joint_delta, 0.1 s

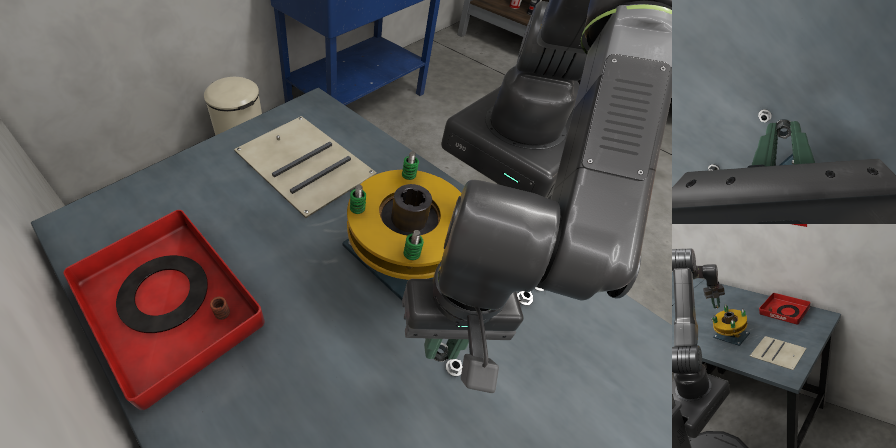R joints -28 49 70 0 61 -20, 608 219 90, 0 0 -100, 74 -67 0, 16. Torso joints 493. Base. Camera 843 299 581, -41 -49 -77, -76 65 -1

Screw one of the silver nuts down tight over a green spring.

R511462519501520244492 B500500500
